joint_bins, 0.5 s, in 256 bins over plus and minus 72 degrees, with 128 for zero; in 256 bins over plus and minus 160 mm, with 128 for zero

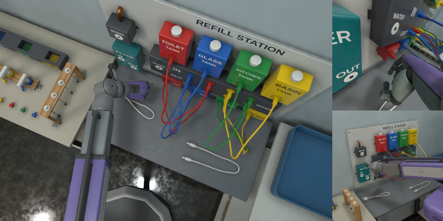R joints -11 78 136 -40 -64 109, 745 31 894, 33 10 -94, 22 -98 -3, 7, tips 17 29 104, 18 66 105, 6 36 87, -9 32 79, -18 32 70. Torso joints 709. Base. Camera 377 -174 2017, 25 6 -97, 23 -97 -1

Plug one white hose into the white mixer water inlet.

126 119 153 171 153 59 21 128 128 128 128 128 128 128 128 128 128 128 128 128 128 128 128 128 128 128
